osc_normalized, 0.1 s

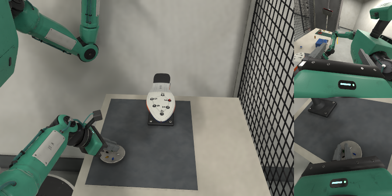R 497 -58 25, 61 42 -67, 57 -82 0, 11. L 337 248 483, -10 -99 -7, -99 10 11, 110. Camera 670 -768 713, -7 82 -56, 100 7 -1

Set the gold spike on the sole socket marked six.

[-0.014, -0.021, 0.018, 0.013, -0.020, 0.000, 0.79, 0.000, 0.000, 0.000, 0.000, 0.000, 0.000, -1.00]
